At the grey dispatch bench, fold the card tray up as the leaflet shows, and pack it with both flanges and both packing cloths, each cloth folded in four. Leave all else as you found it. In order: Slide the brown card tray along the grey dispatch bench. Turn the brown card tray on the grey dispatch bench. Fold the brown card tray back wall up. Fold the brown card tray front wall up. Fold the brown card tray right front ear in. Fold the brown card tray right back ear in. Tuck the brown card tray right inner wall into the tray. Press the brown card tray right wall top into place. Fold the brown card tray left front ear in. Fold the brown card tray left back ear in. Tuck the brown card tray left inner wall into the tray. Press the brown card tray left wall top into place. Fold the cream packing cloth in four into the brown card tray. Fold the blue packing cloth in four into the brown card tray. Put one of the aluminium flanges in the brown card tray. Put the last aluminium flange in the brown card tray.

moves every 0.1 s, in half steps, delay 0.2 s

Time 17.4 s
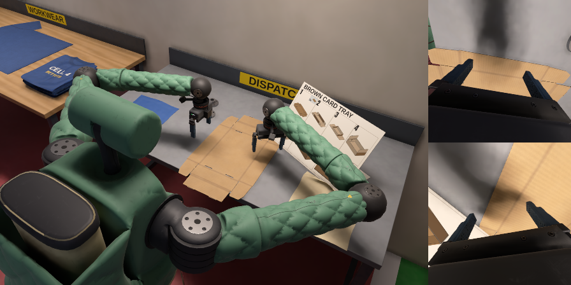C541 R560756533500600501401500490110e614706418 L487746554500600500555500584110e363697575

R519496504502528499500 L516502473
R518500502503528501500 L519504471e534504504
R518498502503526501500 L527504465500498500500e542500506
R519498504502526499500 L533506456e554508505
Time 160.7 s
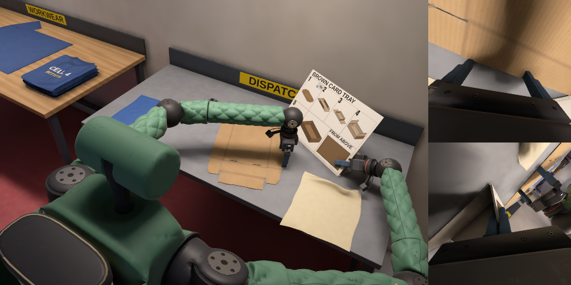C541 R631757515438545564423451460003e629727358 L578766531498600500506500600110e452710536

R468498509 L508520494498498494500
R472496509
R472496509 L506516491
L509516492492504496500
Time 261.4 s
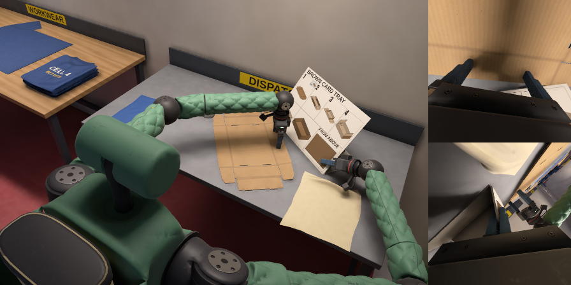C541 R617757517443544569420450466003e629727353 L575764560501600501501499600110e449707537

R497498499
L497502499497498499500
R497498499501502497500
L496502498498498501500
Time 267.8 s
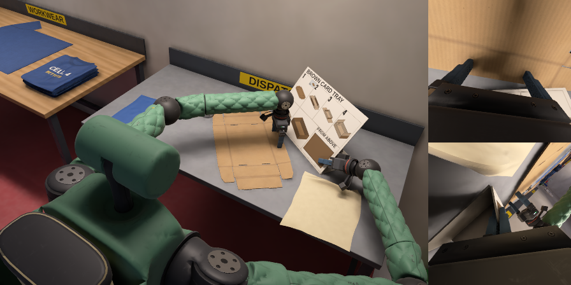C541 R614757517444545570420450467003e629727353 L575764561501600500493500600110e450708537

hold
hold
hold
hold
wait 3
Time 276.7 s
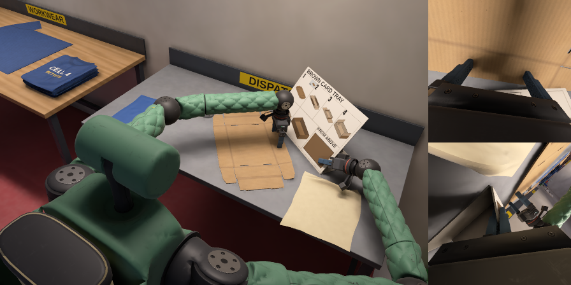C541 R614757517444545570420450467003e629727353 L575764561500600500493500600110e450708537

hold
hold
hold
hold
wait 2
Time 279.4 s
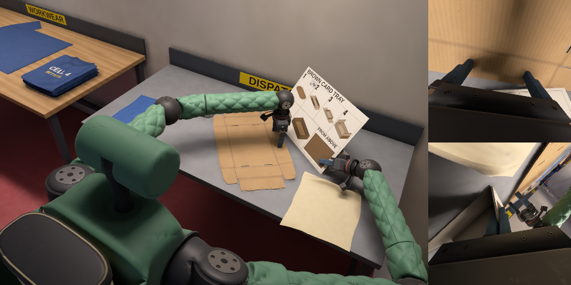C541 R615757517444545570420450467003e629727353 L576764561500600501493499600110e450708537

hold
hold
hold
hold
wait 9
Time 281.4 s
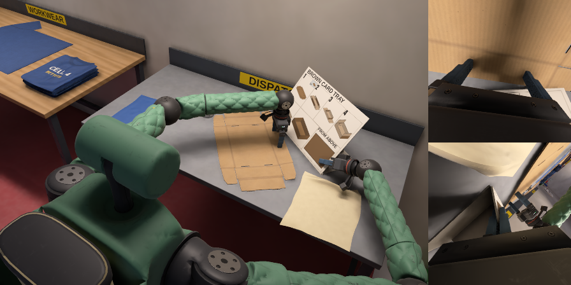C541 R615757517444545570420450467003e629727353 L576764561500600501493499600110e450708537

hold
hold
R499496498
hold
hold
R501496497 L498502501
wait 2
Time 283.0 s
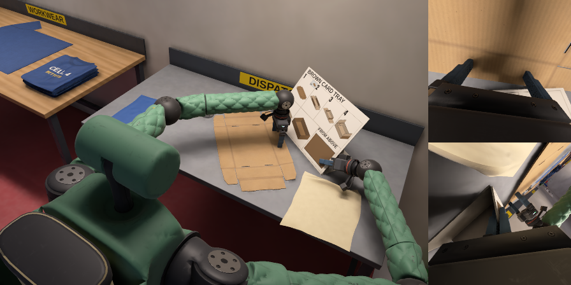C541 R615757517444545570420450467003e629727352 L576764561501600501493499600110e450708537

hold
hold
R500496500
hold
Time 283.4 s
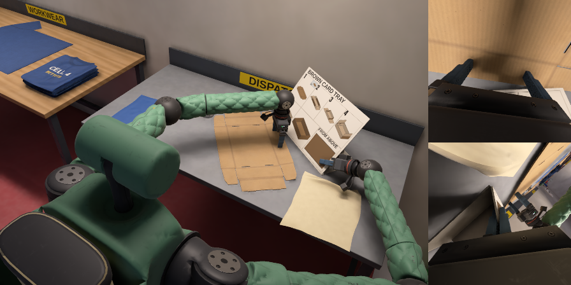C541 R616757516444545570420450467003e629727352 L576764562500600501493500600110e451708536

R499496498
hold
R499496498
hold
hold
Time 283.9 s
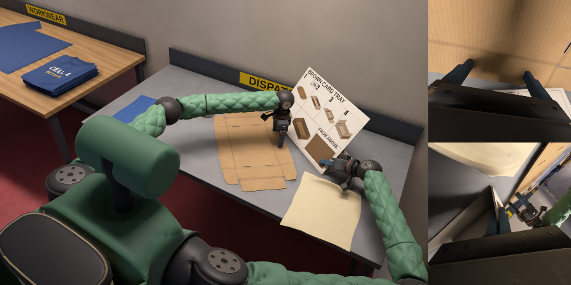C541 R616757516444545570420450467003e629727352 L576764562500600501493499600110e451708536

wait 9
R499496498
hold
hold
hold
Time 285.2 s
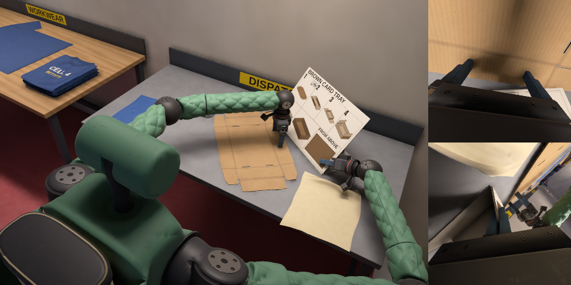C541 R616757516444545570420450467003e629727352 L576764562500600501493499600110e451708536

L498502501
R499496498
R501496497
hold
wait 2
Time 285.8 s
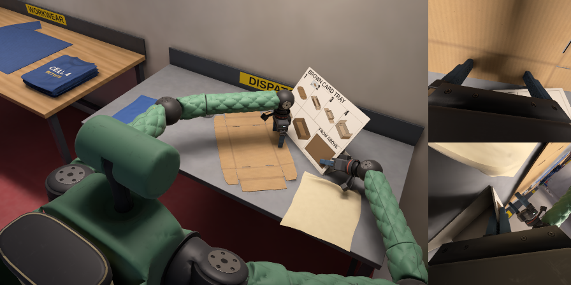C541 R616757516444545570420450467003e629727352 L576764562500600501493499600110e451708536

hold
hold
hold
R501496497
L498500501
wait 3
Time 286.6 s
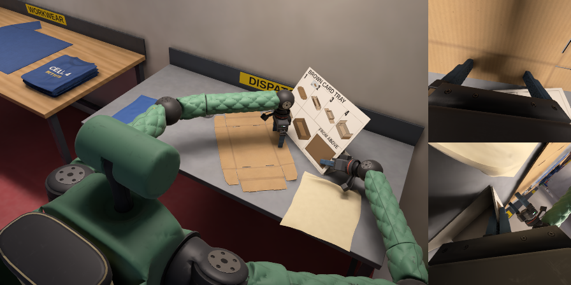C541 R616757516444545569420450467003e629727352 L576764562500600501493499600110e451708536

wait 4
R500496500
hold
R499496498
R499496498
hold
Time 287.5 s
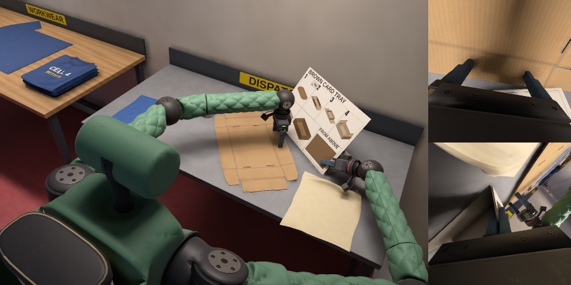C541 R616757516444545569420450467003e629727352 L577764562500600501493499600110e451708536

hold
hold
hold
hold
hold
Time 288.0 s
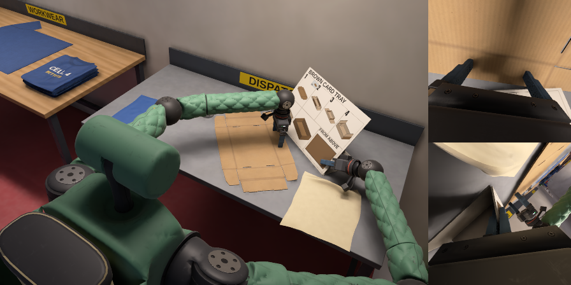C541 R616757516444545569420450467003e629727352 L577764562500600501493499600110e451708536

hold
hold
hold
hold
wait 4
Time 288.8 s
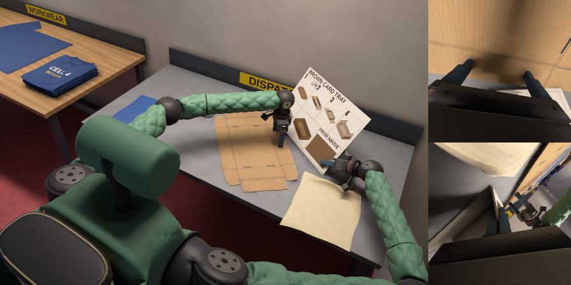C541 R617757516444545569420450467003e629727352 L577764562500600501493499600110e451708536

L497502499
hold
hold
hold
hold
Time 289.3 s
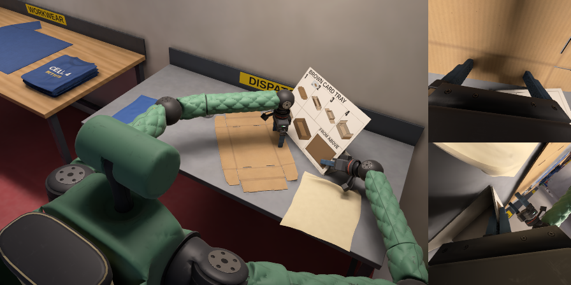C541 R616757516444545570420450467003e629727352 L576764562500600501493499600110e451708536

hold
hold
hold
hold
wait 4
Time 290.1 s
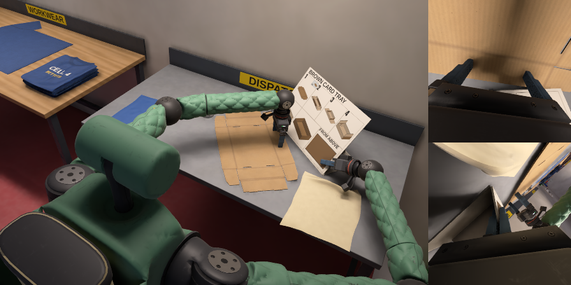C541 R616757516444545570420450467003e629727352 L576764562500600501493499600110e451708536

hold
hold
hold
hold
hold
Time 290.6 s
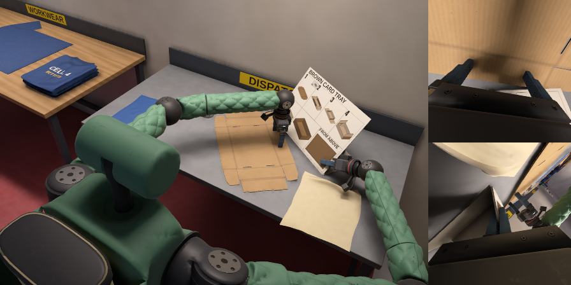C541 R616757516444545569420450467003e629727352 L576764562500600501493499600110e451708536

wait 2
L499500498
L501500497
L501500494
L503500493
R497498499 L503502493
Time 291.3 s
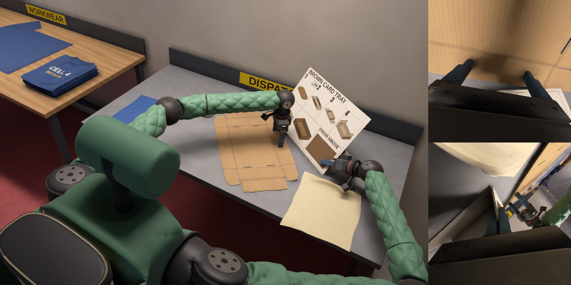C541 R617757516444545570420450467003e629727352 L577764562500600501493499600110e452708536

L503502493
L503502493
hold
L502502496
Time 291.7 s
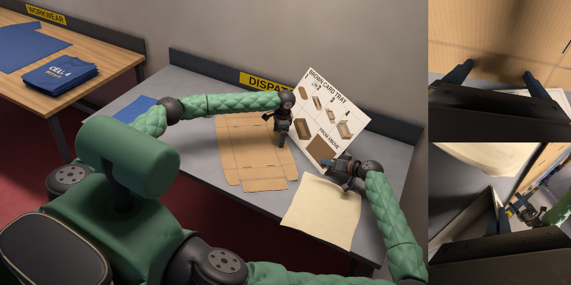C541 R617757516444545570420450467003e629727352 L577764561500600501493499600110e452708536

hold
hold
L498502497500502500500
hold
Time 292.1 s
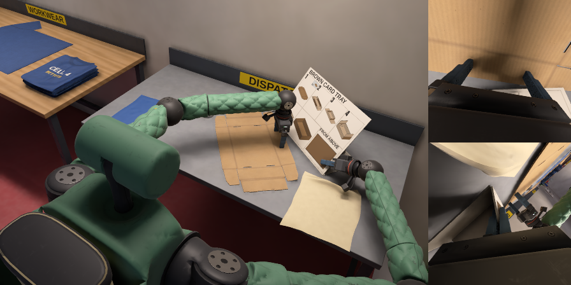C541 R617757516444545570420450467003e629727352 L578764561500600500493500600110e453708536

hold
hold
hold
hold
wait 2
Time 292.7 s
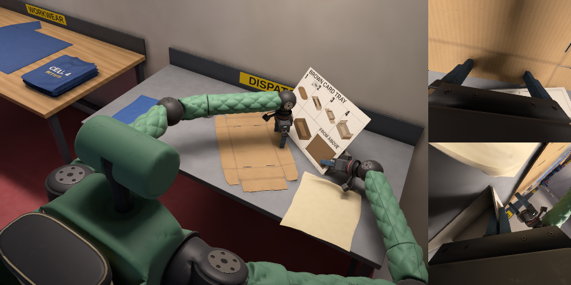C541 R616757516444545570420450467003e629727352 L578764561500600501493499600110e453708536

hold
hold
hold
hold
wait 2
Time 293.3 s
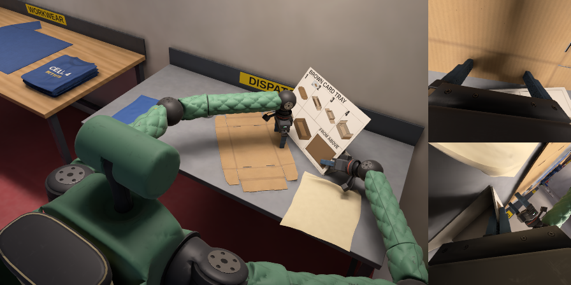C541 R616757516444545570420450467003e629727352 L578764561500600501493499600110e453708536

hold
hold
hold
hold
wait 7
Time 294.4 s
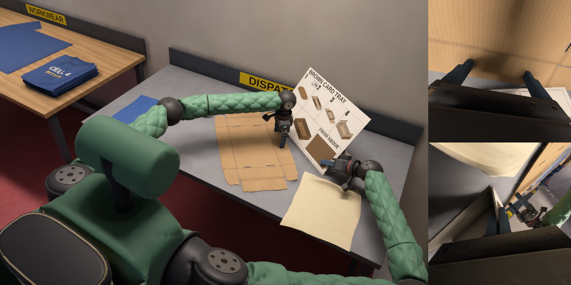C541 R616757516444545570420450467003e629727352 L578764561500600501494499600110e453708536

hold
hold
hold
hold
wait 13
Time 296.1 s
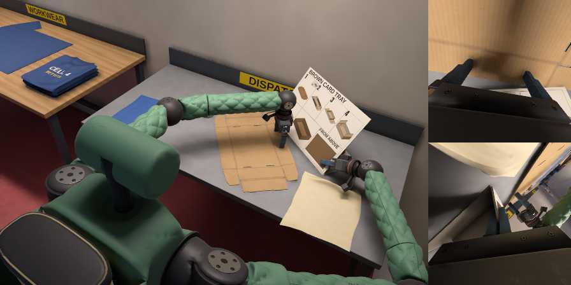C541 R616757516444545570420450467003e629727352 L578764560500600501494499600110e453708536

hold
hold
hold
hold
hold
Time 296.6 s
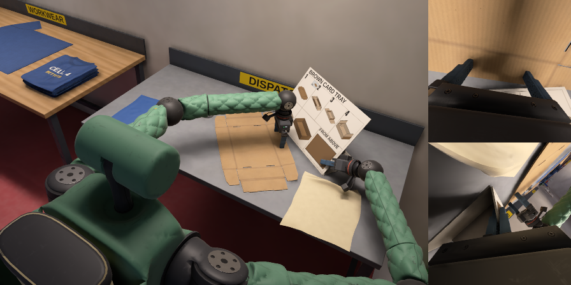C541 R616757516444545570420450467003e629727352 L578764561500600501494499600110e453708536

hold
hold
hold
hold
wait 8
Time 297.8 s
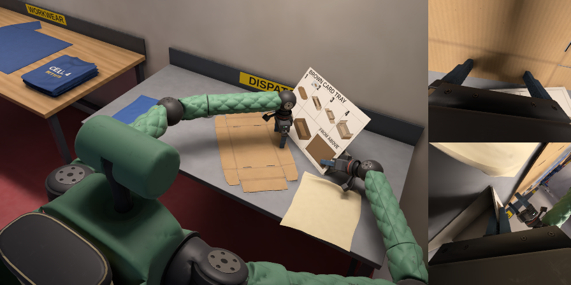C541 R616757516444545570420450467003e629727352 L578764561500600501493499600110e453708536

hold
hold
hold
hold
hold
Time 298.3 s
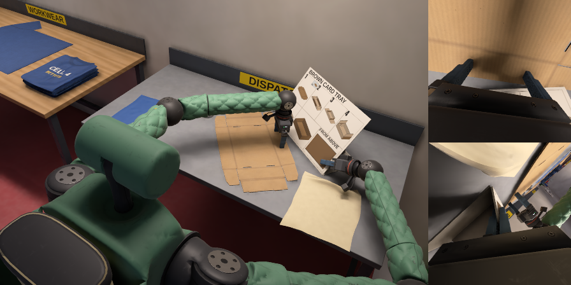C541 R616757516444545570420450467003e629727352 L578764560500600501494499600110e453708536

hold
hold
hold
hold
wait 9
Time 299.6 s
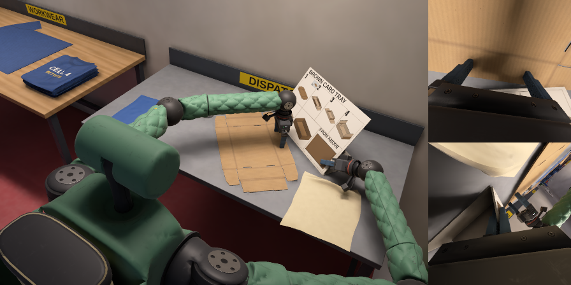C541 R616757516444545570420450467003e629727352 L578764561500600501494499600110e453708536

hold
hold
hold
hold
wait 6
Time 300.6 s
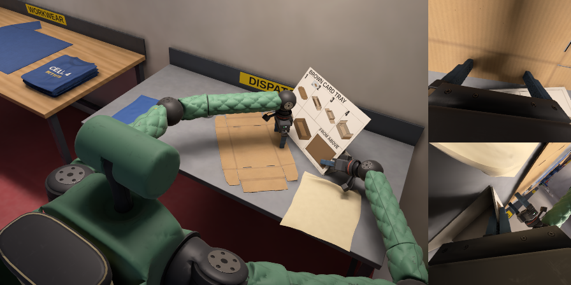C541 R616757516444545570420450467003e629727352 L578764561500600501494499600110e453708536

hold
hold
hold
hold
hold
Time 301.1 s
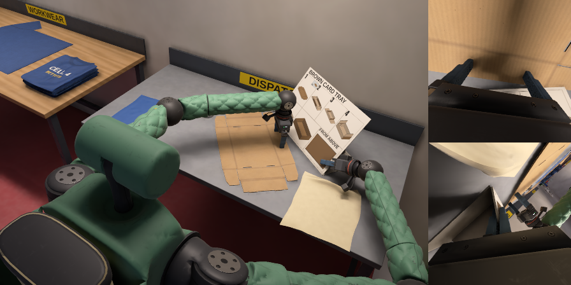C541 R616757516444545570420450467003e629727352 L578764561500600501493499600110e453708536

hold
hold
hold
hold
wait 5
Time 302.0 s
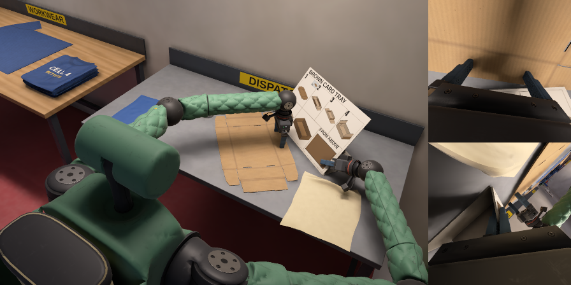C541 R616757516444545570420450467003e629727352 L578764561500600501493499600110e453708536

hold
hold
hold
hold
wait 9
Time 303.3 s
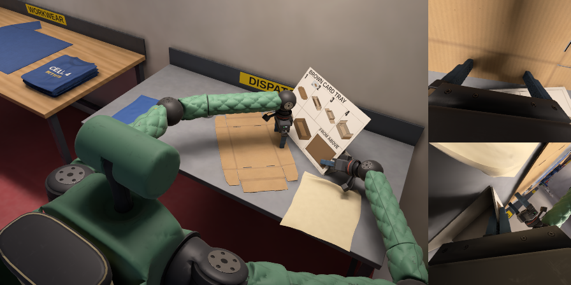C541 R616757516444545570420450467003e629727352 L578764561500600501493499600110e453708536

hold
hold
hold
hold
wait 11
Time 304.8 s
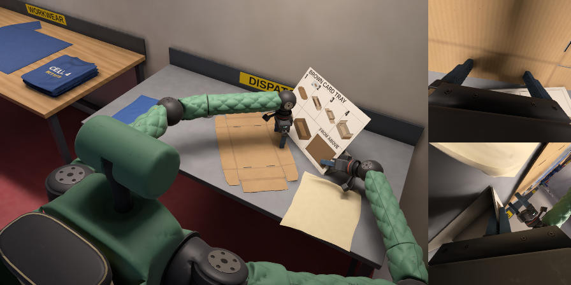C541 R616757516444545570420450467003e629727352 L578764561500600501494499600110e453708536

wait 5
L497500499
hold
hold
L497498499
Le521502491
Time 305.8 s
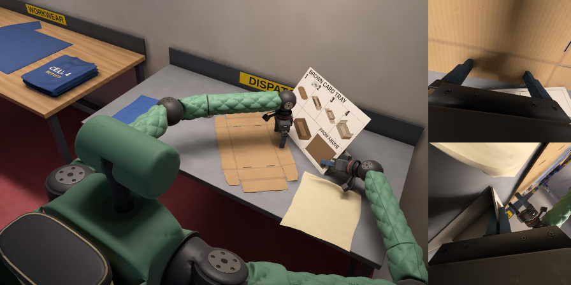C541 R617757516444545570420450467003e629727352 L578764561500600501493499600110e453708536

L497498499
hold
hold
hold
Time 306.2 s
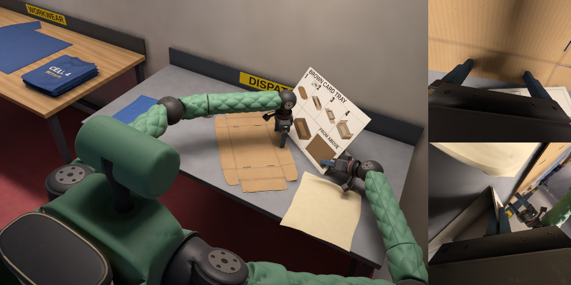C541 R616757516444544570420450467003e629727352 L578764561500600501493499600110e453707536

hold
hold
hold
hold
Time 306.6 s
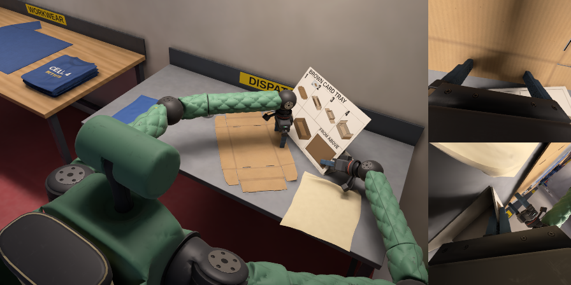C541 R616757516444544570420450467003e629727352 L578764561500600501494499600110e453707536

hold
hold
hold
hold
hold
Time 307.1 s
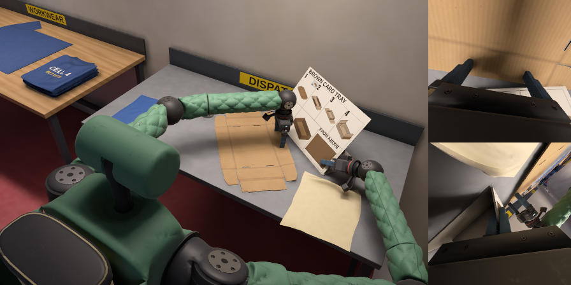C541 R616757516444544570420450467003e629727352 L578764561500600501494499600110e453707536

hold
hold
hold
hold
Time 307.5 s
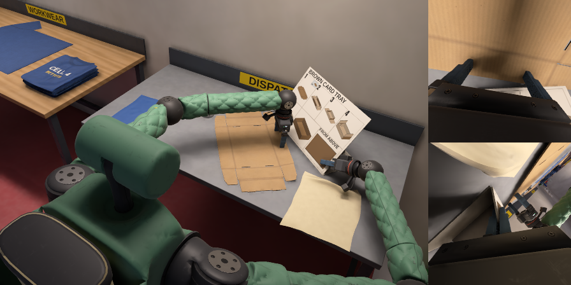C541 R616757516443544570420450467003e629727352 L578764561500600500494500600110e453707536

hold
hold
hold
hold
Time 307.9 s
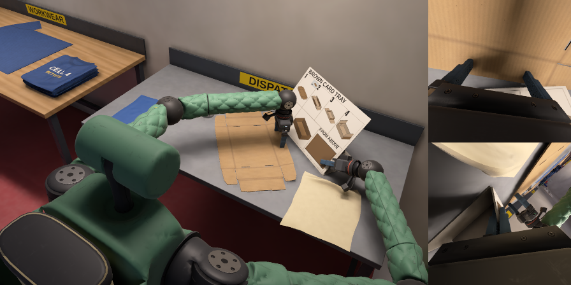C541 R616757516443544570420450467003e629727352 L578764561501600500494500600110e453707536

hold
hold
hold
hold
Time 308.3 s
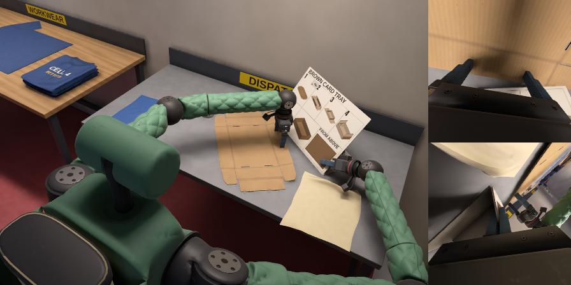C541 R616757516443545569420450467003e629727352 L578764561501600500494500600110e453707536

hold
hold
hold
hold
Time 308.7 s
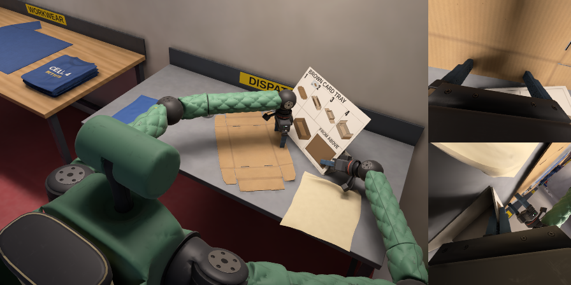C541 R616757516443544569420450467003e629727352 L578763561501600500493500600110e453707536

hold
hold
hold
hold
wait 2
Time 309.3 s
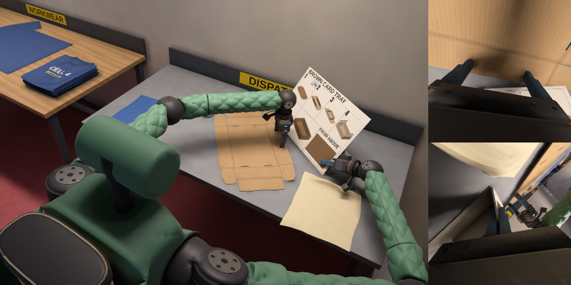C541 R616757516443545569420450467003e629727352 L578763561501600500493500600110e453707536

hold
hold
hold
hold
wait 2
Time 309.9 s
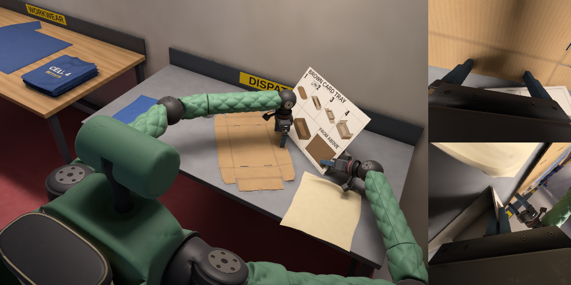C541 R616757516443544569420450467003e629727352 L578763561501600500493500600110e453707536

hold
hold
hold
hold
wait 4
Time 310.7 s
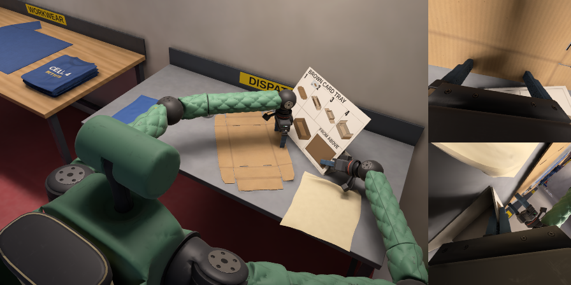C541 R616757516443544569420450467003e629727352 L578763561500600500493500600110e453707536

hold
hold
hold
hold
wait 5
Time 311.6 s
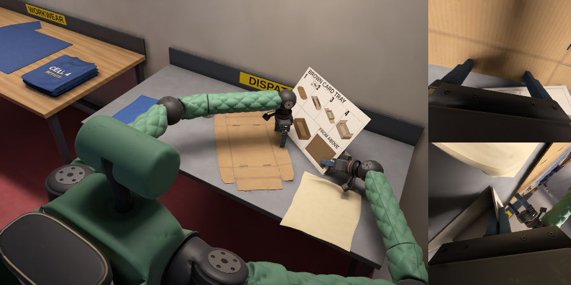C541 R616757516443545569420450467003e629727352 L578763561501600500493500600110e453707536

hold
hold
hold
hold
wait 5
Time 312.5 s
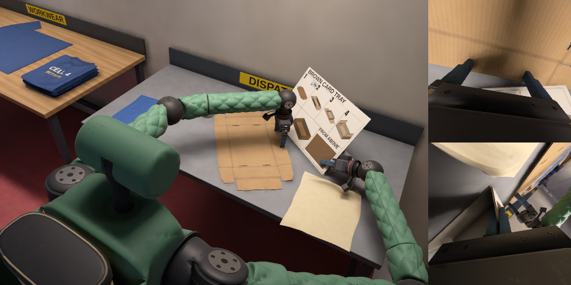C541 R616757516443544569420450466003e629728352 L578763561501600500493500600110e453707536

hold
hold
hold
hold
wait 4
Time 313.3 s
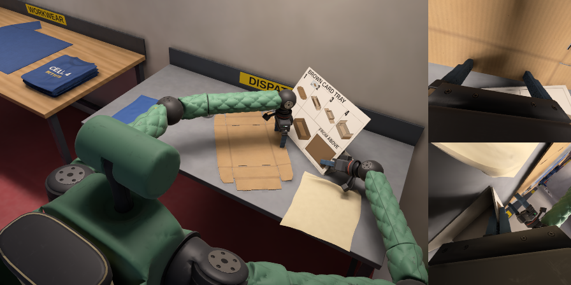C541 R616757516443544569420450466003e629728352 L578763561501600500493500600110e453707536

hold
hold
hold
hold
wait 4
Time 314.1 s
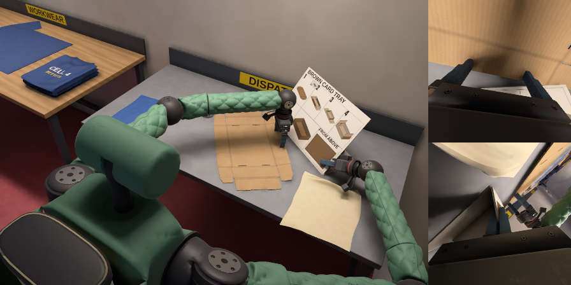C541 R616757516443544569420450466003e629728352 L578763561501600500493500600110e453707536

hold
hold
hold
hold
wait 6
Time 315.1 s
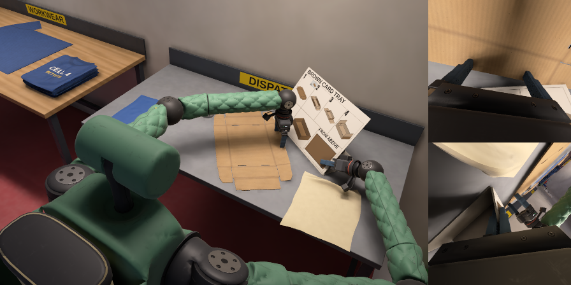C541 R616757516443544569420450466003e629728352 L578763561501600500493500600110e453707536

hold
hold
hold
hold
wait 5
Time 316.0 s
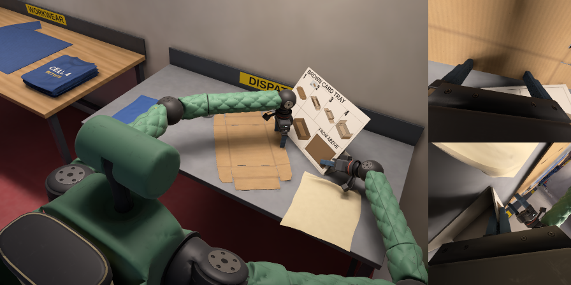C541 R616757516443544569420450466003e629728352 L578763561501600500493500600110e453707536

hold
hold
hold
hold
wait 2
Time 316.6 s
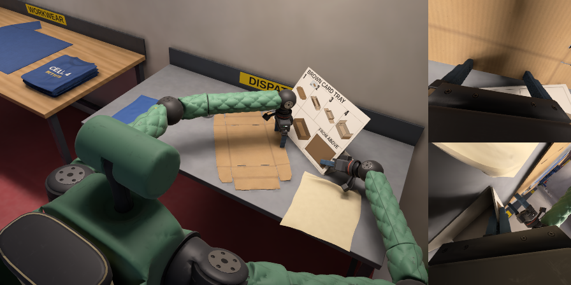C541 R616757516443544569420450466003e629728352 L578763561501600500493500600110e453707536

hold
hold
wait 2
L497504499
L497506499
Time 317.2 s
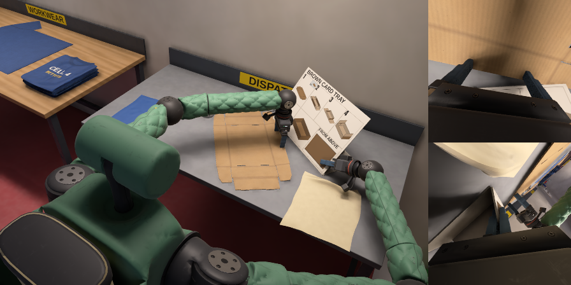C541 R616757516443544569420450466003e629728352 L578763561501600500493500600110e453707536

L496508501
hold
L496508501
hold
